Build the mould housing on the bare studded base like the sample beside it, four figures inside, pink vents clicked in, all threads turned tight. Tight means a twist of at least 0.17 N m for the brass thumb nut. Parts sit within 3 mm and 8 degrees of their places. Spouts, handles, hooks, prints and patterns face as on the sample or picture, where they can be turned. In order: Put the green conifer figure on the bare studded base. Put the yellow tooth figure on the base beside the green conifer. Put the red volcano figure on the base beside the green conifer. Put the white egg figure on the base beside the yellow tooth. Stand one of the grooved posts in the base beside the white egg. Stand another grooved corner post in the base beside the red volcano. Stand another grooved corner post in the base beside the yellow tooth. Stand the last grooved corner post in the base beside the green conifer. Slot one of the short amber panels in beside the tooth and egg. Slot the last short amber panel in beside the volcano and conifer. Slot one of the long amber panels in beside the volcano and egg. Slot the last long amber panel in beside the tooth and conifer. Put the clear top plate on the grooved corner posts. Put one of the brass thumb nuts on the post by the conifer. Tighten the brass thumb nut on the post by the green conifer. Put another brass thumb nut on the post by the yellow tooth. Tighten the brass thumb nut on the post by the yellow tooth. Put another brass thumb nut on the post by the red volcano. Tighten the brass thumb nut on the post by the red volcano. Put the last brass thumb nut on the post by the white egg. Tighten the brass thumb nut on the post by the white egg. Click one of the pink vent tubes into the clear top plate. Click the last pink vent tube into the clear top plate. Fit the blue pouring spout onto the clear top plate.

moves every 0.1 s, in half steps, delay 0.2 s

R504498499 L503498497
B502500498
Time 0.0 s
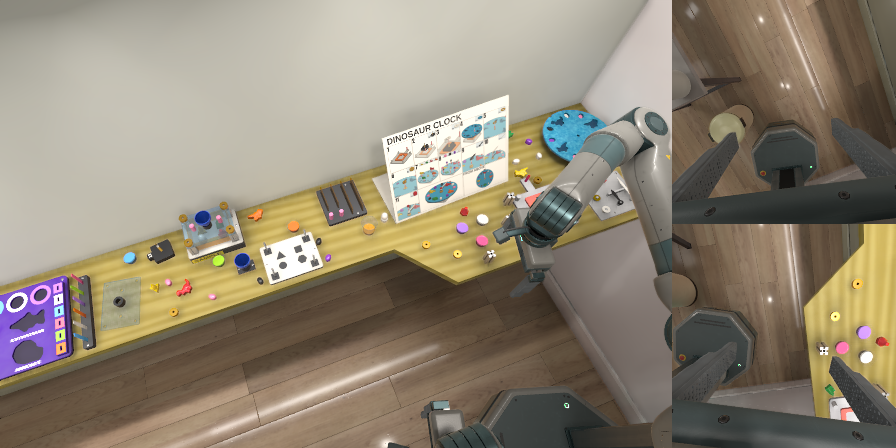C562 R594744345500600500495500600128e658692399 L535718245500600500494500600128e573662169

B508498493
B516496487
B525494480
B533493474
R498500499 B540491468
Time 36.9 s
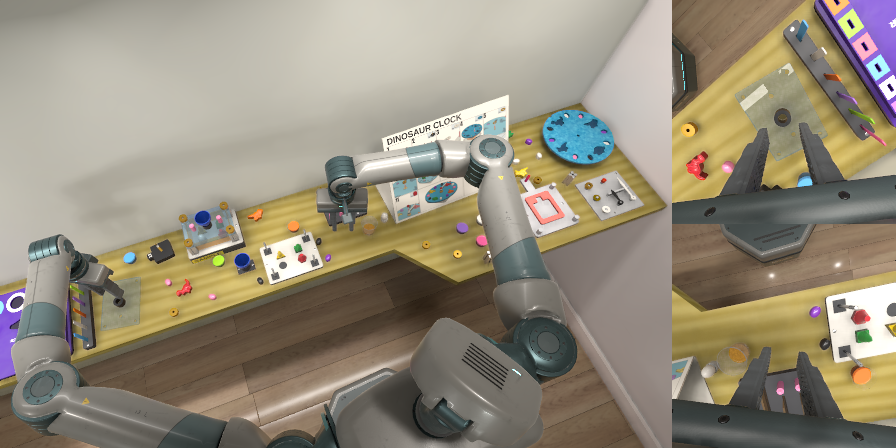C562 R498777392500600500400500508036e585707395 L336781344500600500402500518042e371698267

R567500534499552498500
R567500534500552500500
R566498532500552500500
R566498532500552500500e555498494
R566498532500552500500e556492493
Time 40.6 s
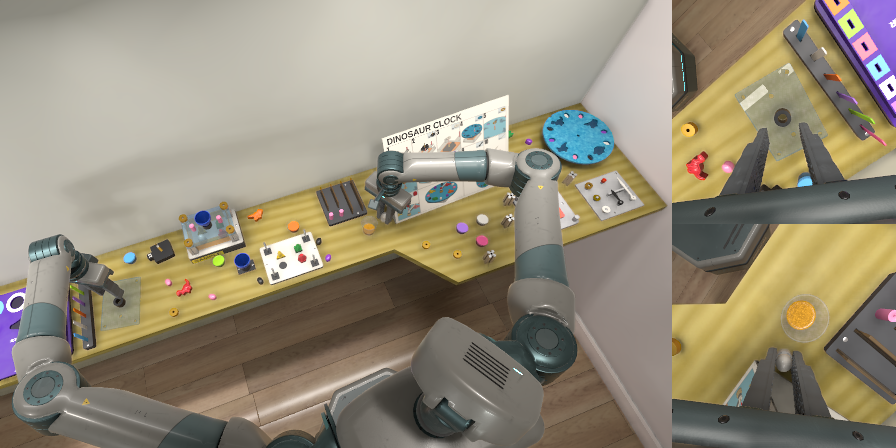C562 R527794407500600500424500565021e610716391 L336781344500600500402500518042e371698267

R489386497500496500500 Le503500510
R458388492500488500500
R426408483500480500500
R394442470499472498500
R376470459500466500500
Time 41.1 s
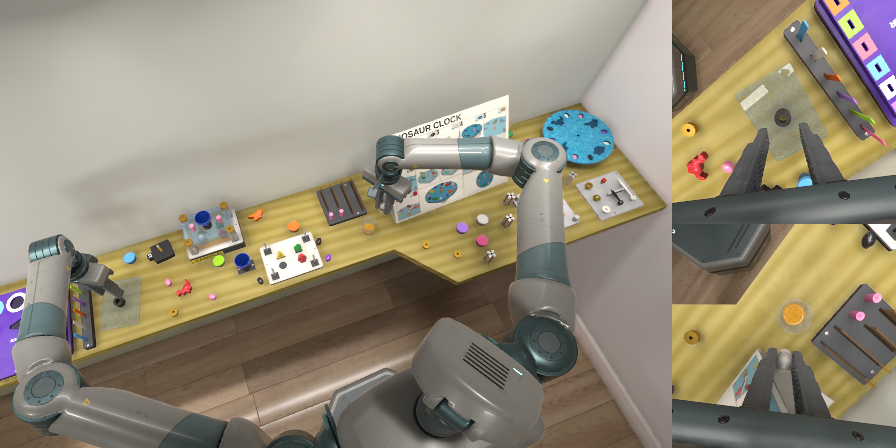C562 R524778407500600500422500563021e609707392 L336781344500600500402500518042e371698267

R366486445500462500500
R365494437501460502500
R368496430501460502500
R370498425501460502500
R371498420501460502500
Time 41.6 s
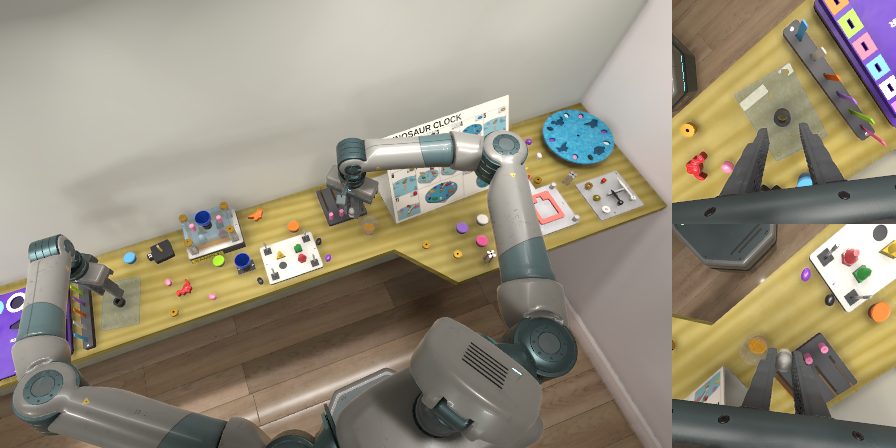C562 R500772398501600500410501543021e587704395 L336781344500600500402500518042e371698267

R372500418500460500500
R372500418500460500500
R374500417501460502500
R379506420501462502500
R387516424501464502500
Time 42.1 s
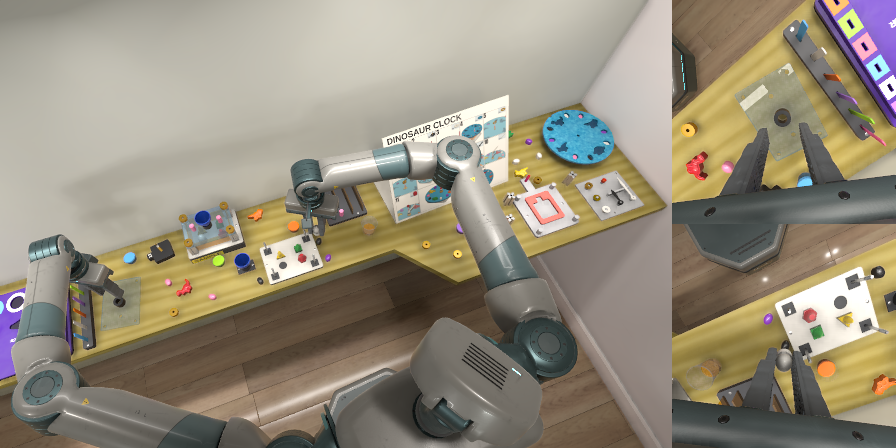C562 R472773382501600500401501515021e556704391 L336781344500600500402500518042e371698267

R403536436499470502500
R421554449499476502500
R447568464501482502500
R465572475501488502500
R483570484
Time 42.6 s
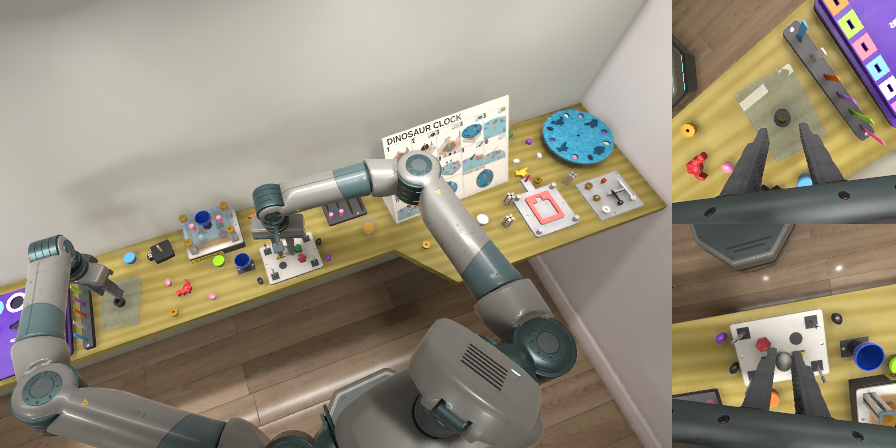C562 R453780371501600500400501496021e538709384 L336781344500600500402500518042e371698267

R493560492
R498542494
R501522498
hold
hold
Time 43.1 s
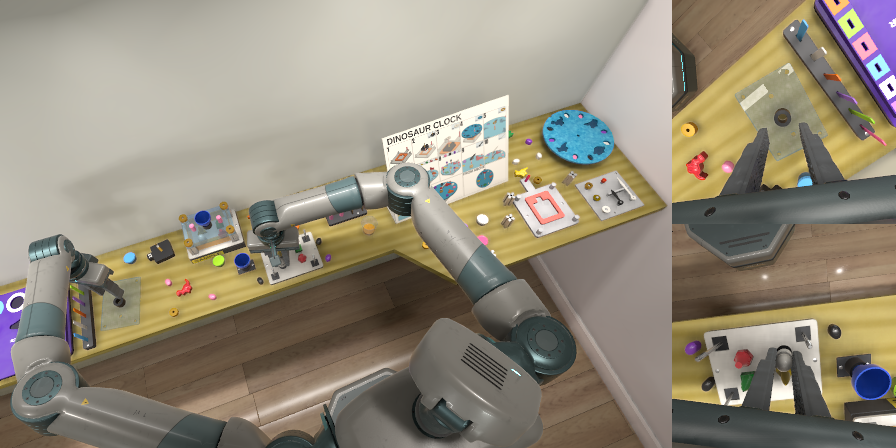C562 R451790369500600500400500493021e535715382 L336781344500600500402500518042e371698267

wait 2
R502500499
R502504499
R502506499
R504510499
R504510499
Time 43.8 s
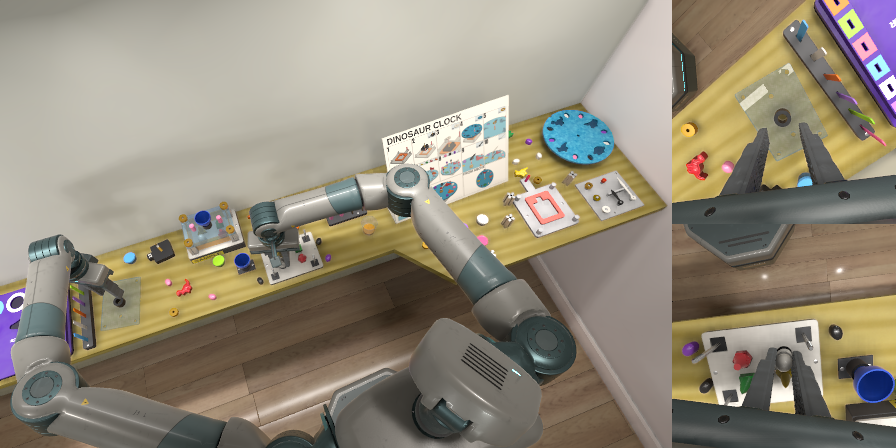C562 R451792369500600500400500493021e535716382 L336781344500600500402500518042e371698267

R504512499
hold
R502504499
hold
hold
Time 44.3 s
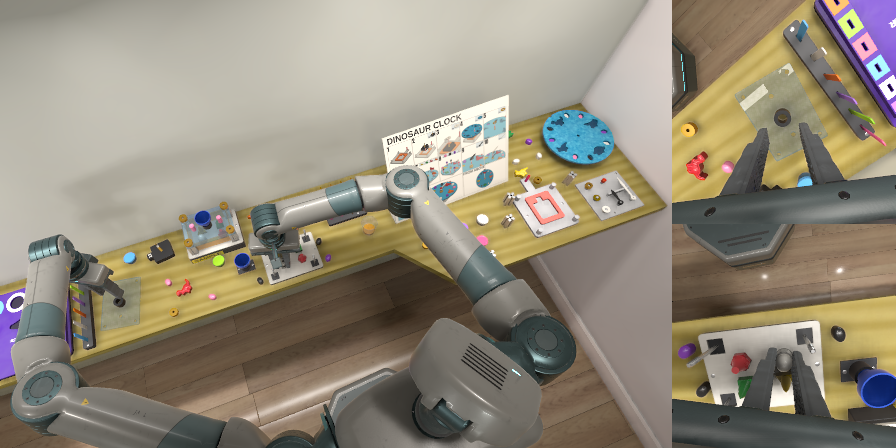C562 R451794369500600500400500493021e535717382 L336781344500600500402500518042e371698267

R502498499500500500513
hold
R502496499
R504492499
R504472499
R506448498
R513412500
R528388504
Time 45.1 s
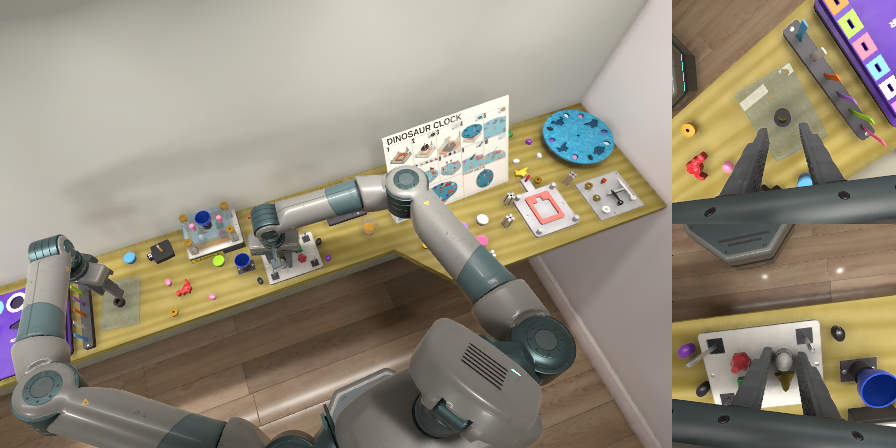C562 R451792369500600500400500493034e535716382 L336781344500600500402500518042e371698267

R563396514500498500500
R601422521
R632456526500496500500
R648480526
R656492523500496500500e641492542
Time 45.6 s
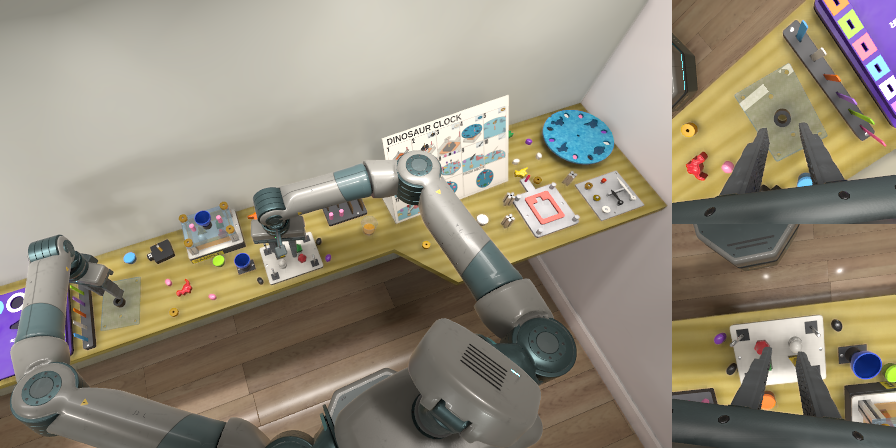C562 R460775371500600500400500492034e547706388 L336781344500600500402500518042e371698267

R658496518499496498500
R661498513499496498500
R662500509499496498500
R662500504499496498500
R662500502498496499500
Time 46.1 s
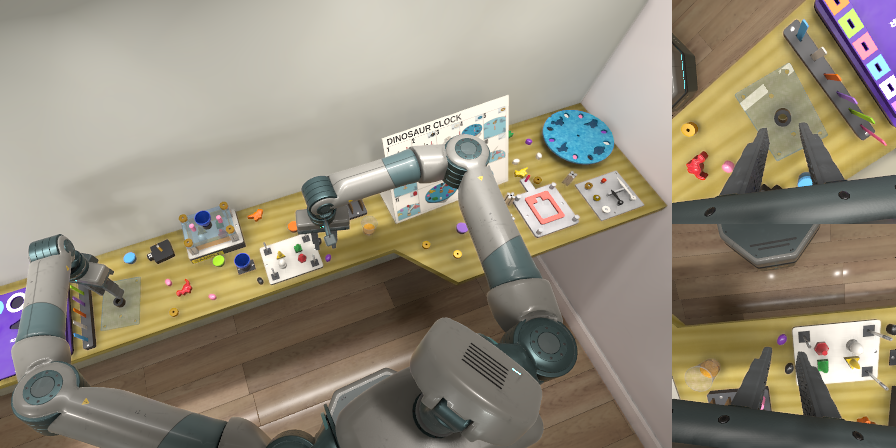C562 R486774375499600501401499490034e570705394 L336781344500600500402500518042e371698267

R663500500498496499500
R663502498498496499500e656502483
R662502496499496498500e657500475
R662500496499496498500e658496462
R660500497499496498500e659498453
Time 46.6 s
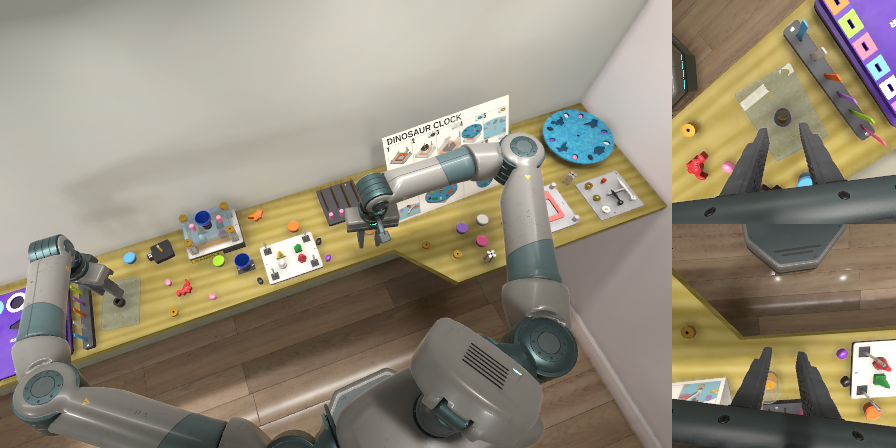C562 R519774376499600500401499487034e606705393 L336781344500600500402500518042e371698267

R660498497499496498500
R660498495499496498500
R660500495499496498500
R660500495
R660500497499496498500
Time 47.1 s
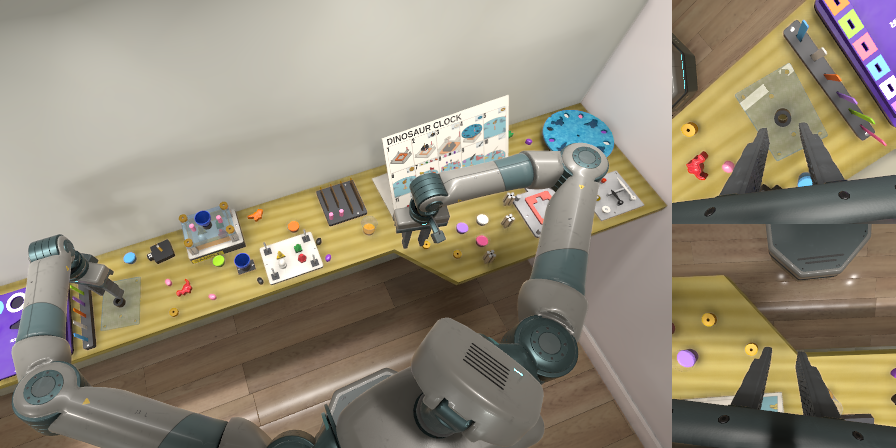C562 R550774375500600501401500484034e638705381 L336781344500600500402500518042e371698267

R660498497
R660498497500496500500
R658498495500496500500
R651502495500496500500
R624512495
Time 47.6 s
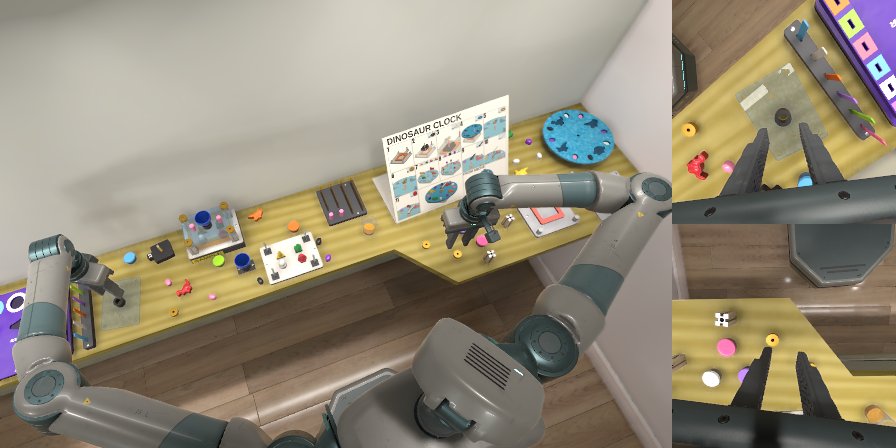C562 R580774375500600500402500482034e667706357 L336781344500600500402500518042e372698267

R593522496499498498500
R556520497
hold
hold
R504500499
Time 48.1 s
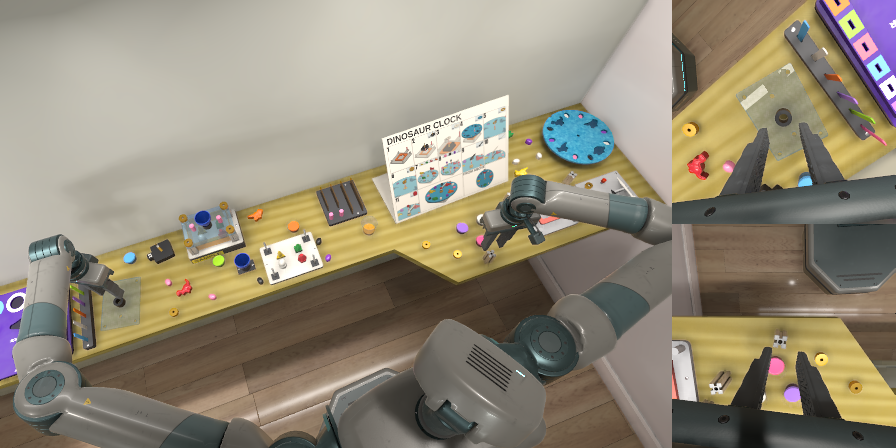C562 R600776374499600500402500480034e678706341 L337781344500600500402500518042e372698267

hold
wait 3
R498500499
hold
hold
hold
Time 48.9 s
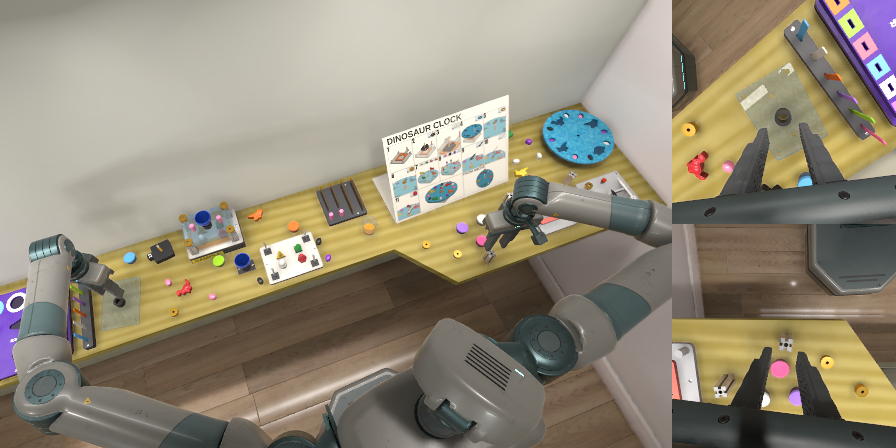C562 R601777374500600500402500480034e679706340 L337781344500600500402500518042e372698267

hold
R501516491
R503534482
R503556482
R502566487
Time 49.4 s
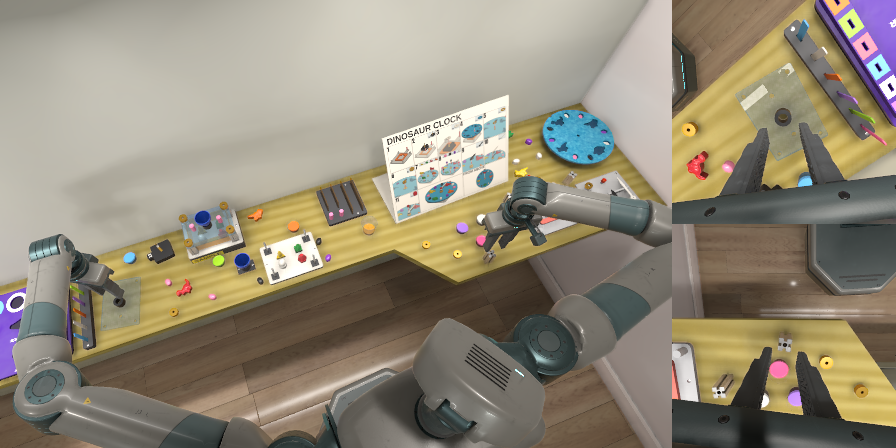C562 R601778374500600500402500480034e679706341 L336781344500600500402500518042e372698267

R502562493
R501550496
hold
R501514498
R501504498
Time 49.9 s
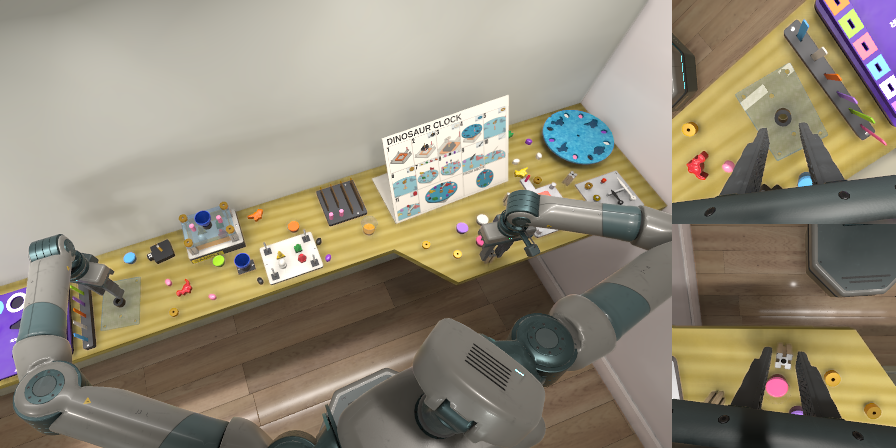C562 R601790372500600500402500480034e678708341 L336781344500600500402500518042e372698267

hold
hold
R502498499500500500466
hold
hold
hold
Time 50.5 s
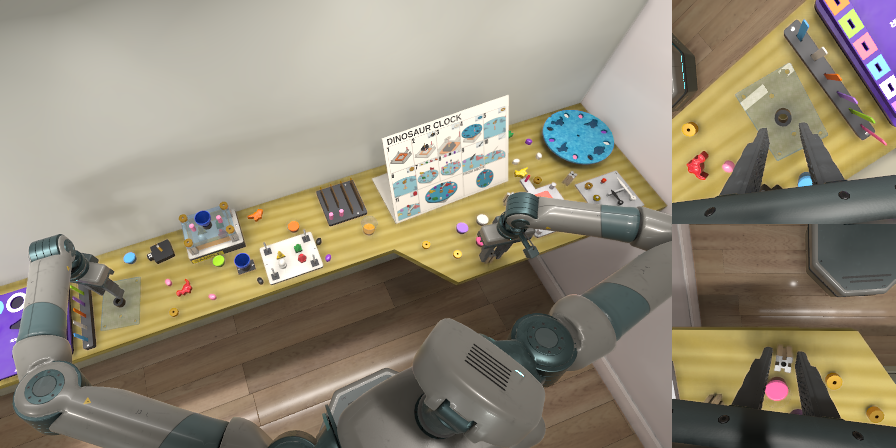C562 R601791372500600500402500480019e679708341 L336781344500600500402500518042e372698267

R501496498
R501490498
R499470498
R493446498500498500500
R468422497500490500500
R436410497500478500500
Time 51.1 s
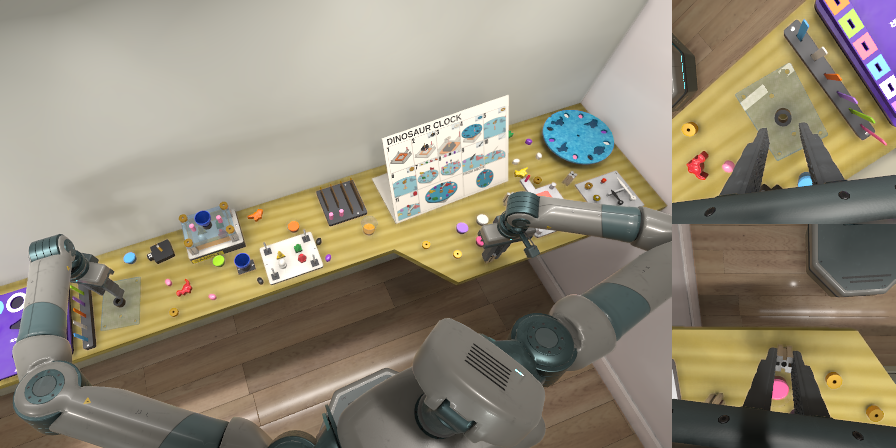C562 R601789372500600500402500480019e679707340 L337781344500600500402500518042e372698267

R399420498500468500500e431488603 Le502504506
R372440498500458500500e403488632
R355462499500454500500e378486642
R347478499500452500500e364490642
R344486498500452500500e351492636
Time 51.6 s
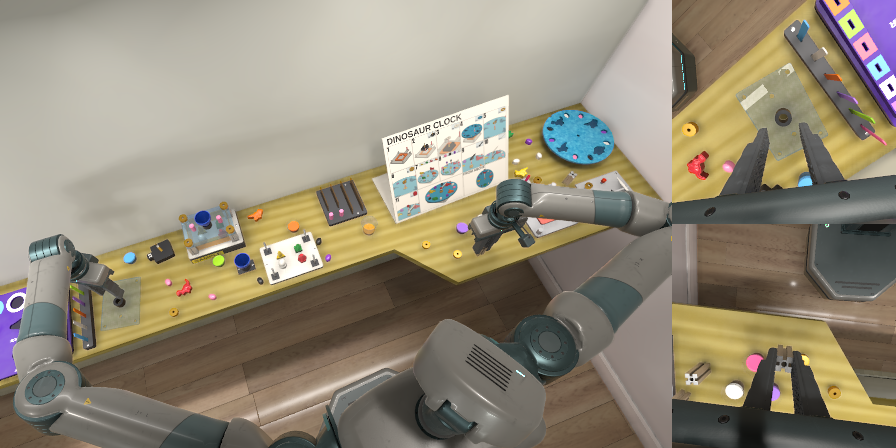C562 R588775372500600500406500466019e671706352 L337781344500600500402500518042e372698267

R344490496500450500500e341492624
R343492494501450502500e335496609
R343492494501450502500e333494595
R343492492499450502500e330496581
R343490492501450502500e329492569
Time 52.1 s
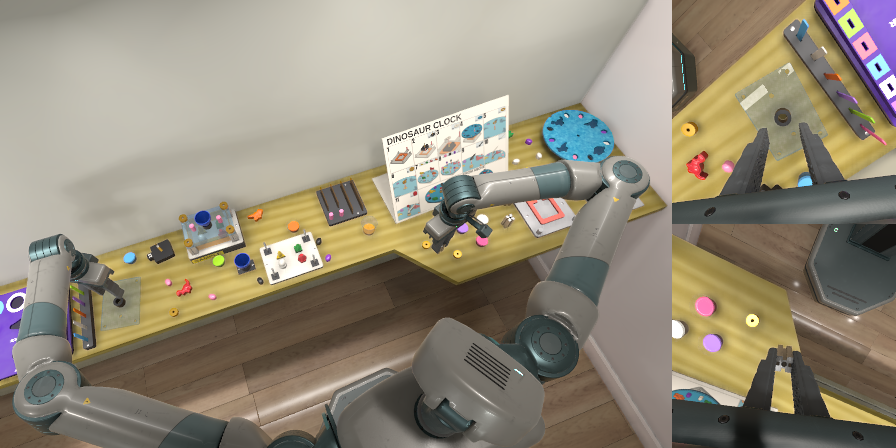C562 R556772372501600500424501436019e637704382 L336781344500600500402500518042e371698267

R342492490501450502500
R343492488501450502500
R345492485501450502500
R344492483501450502500
R345492481501450502500
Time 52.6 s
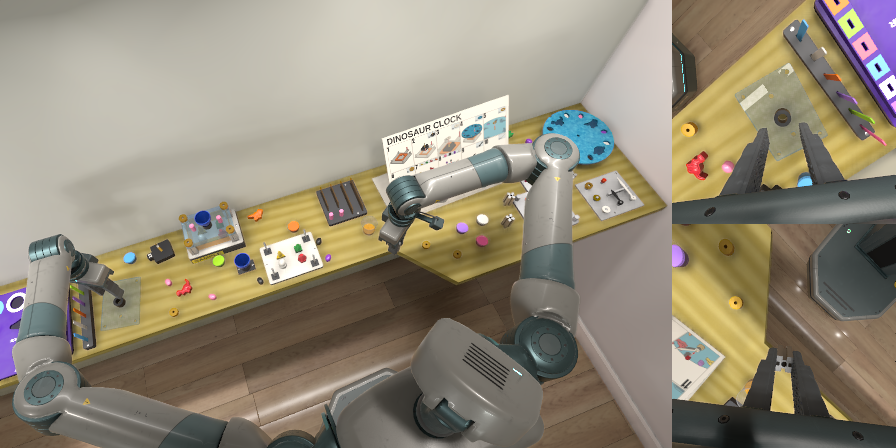C562 R525771371501600500449500414019e604703393 L336781344500600500402500518042e371698267

R345492479501452502500e337496502
R346492476501452502500e341494493
R346490474501450502500e347494484
R346492474501450502500e348498476
R346492474501450502500e350498467
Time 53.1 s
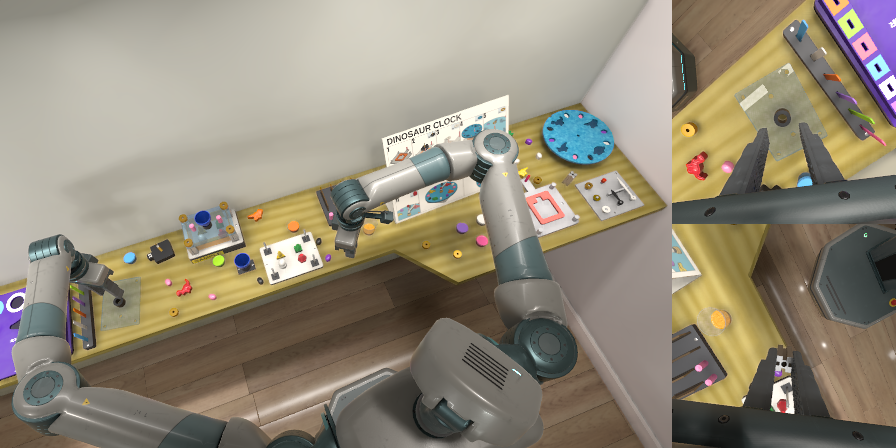C562 R495770368501600500479500402019e572702394 L336781344500600500402500518042e371698267

R346490474501450502500
R347490472501450502500
R348492474501452502500
R354494474501454504500
R383508480501462504500
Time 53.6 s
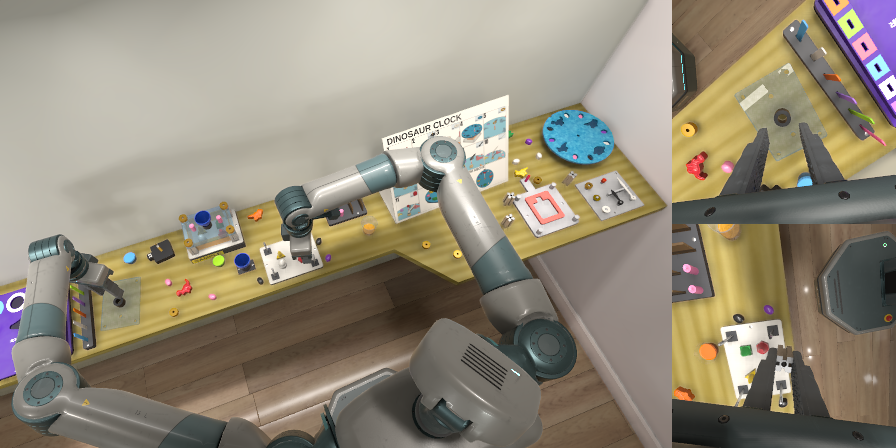C562 R465768363501600500513499401019e543701386 L336781344500600500402500518042e371698267

R418520485501472504500
R456522493
hold
hold
hold
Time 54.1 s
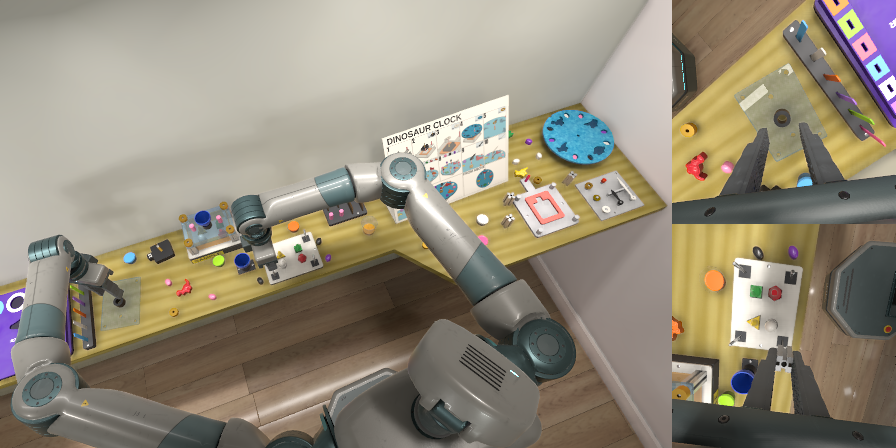C562 R446771360500600500533500406019e529703379 L336781344500600500402500518042e371698267

hold
hold
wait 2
R506496500
hold
hold
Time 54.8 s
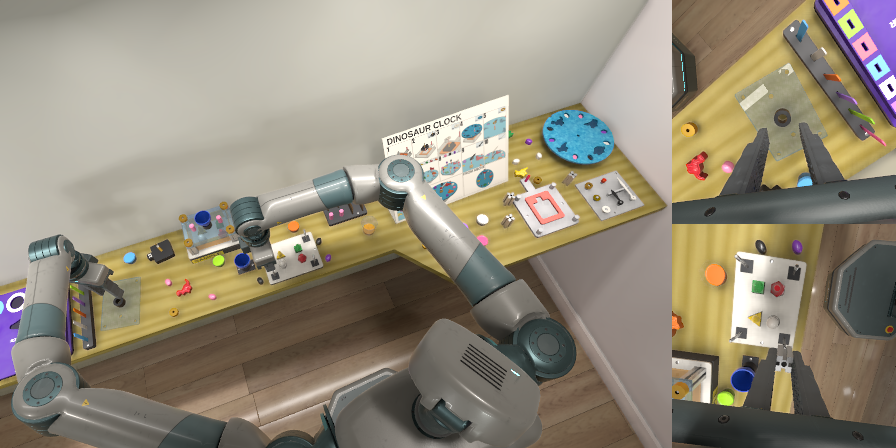C562 R445771360500600500534500406019e529703379 L336781344500600500402500518042e371698267

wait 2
R504500499
R504504499
R504508499
R504510499
R502512499
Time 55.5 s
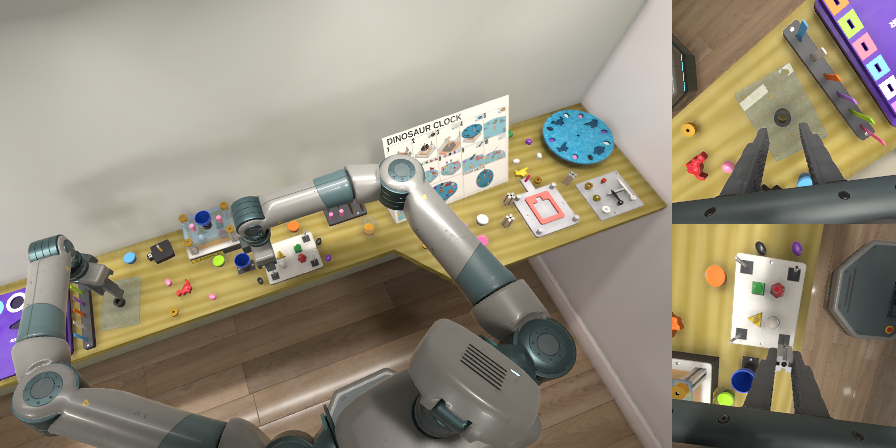C562 R446772360500600500533500406019e529703379 L336781344500600500402500518042e371698267

R502512499
hold
hold
R503500497
hold
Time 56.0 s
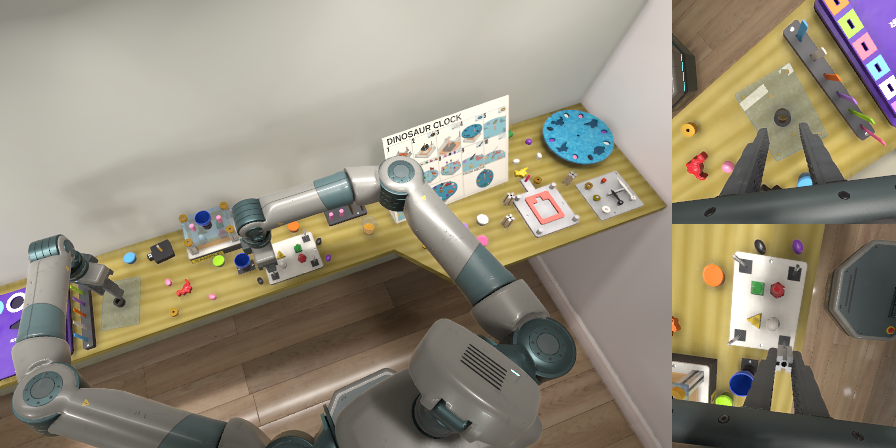C562 R446774360500600500533500406019e529705379 L336781344500600500402500518042e371698267

hold
hold
R502516499
R502536499
R504556499
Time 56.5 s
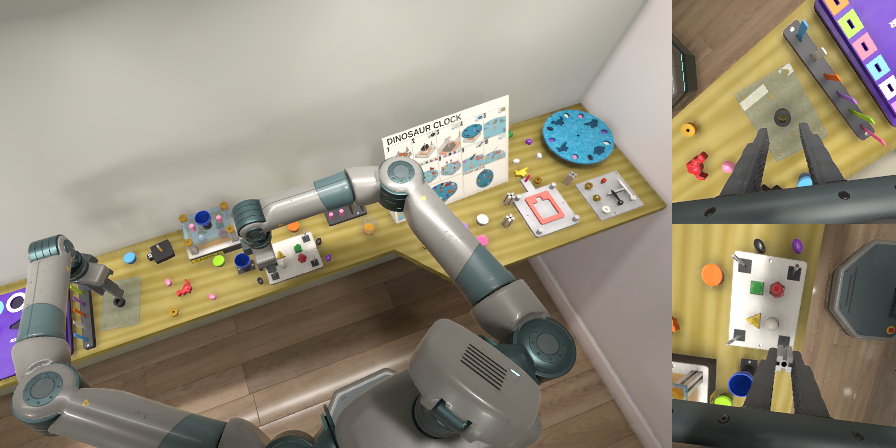C562 R446774360500600500533500406019e529705379 L336781344500600500402500518042e371698267

R504566499
R504556499
R504544499
R501528498
R502520499
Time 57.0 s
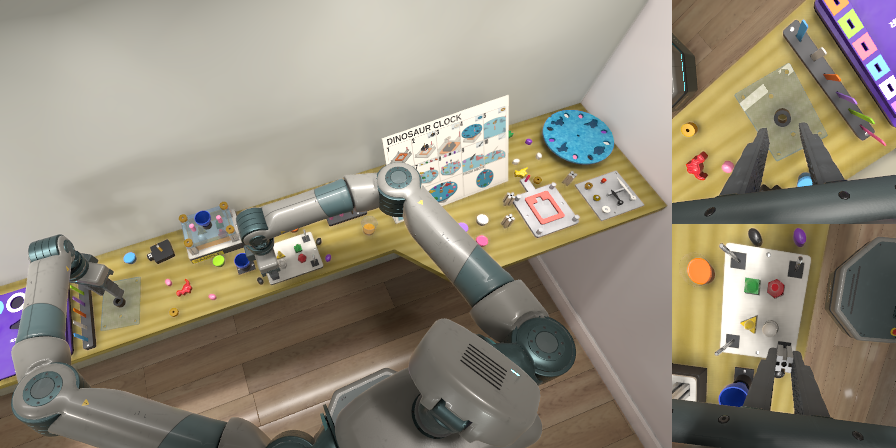C562 R446785360500600500533500406019e529711379 L336781344500600500402500518042e371698267

R502516499
R504514499
hold
hold
hold
